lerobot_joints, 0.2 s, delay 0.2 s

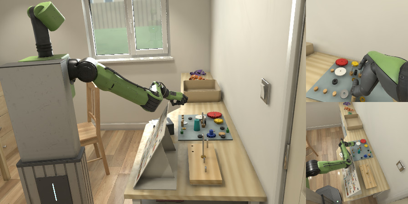R joints 3 56 86 -79 114, 450 -655 161, 38 -32 -87, -26 -94 23, 20, tips 17 23 106, 17 71 108, 6 43 74, -10 40 66. Torso joints 744. Base. Camera -1135 -412 737, 95 -4 -32, -6 -100 -6
{"j1.pos": 2.6, "j2.pos": 55.6, "j3.pos": 85.5, "j4.pos": -78.6, "j5.pos": 113.8, "grip.pos": 21, "thumb_x.pos": 16.7, "thumb_y.pos": 22.5, "thumb_z.pos": 106.3, "index_x.pos": 17.0, "index_y.pos": 71.3, "index_z.pos": 107.6, "middle_x.pos": 6.2, "middle_y.pos": 43.3, "middle_z.pos": 74.0, "ring_x.pos": -9.9, "ring_y.pos": 40.4, "ring_z.pos": 65.9, "t1.pos": 743.8, "forward.pos": 0.0, "left.pos": 0.0, "turn_left.pos": 0.0}

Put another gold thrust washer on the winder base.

{"j1.pos": 11.0, "j2.pos": 49.4, "j3.pos": 74.0, "j4.pos": -85.7, "j5.pos": 116.4, "grip.pos": 21, "thumb_x.pos": 17.1, "thumb_y.pos": 23.0, "thumb_z.pos": 106.3, "index_x.pos": 17.0, "index_y.pos": 71.3, "index_z.pos": 107.5, "middle_x.pos": 6.2, "middle_y.pos": 43.5, "middle_z.pos": 73.8, "ring_x.pos": -9.9, "ring_y.pos": 40.4, "ring_z.pos": 66.0, "t1.pos": 743.8, "forward.pos": -0.2, "left.pos": 0.0, "turn_left.pos": 0.0}
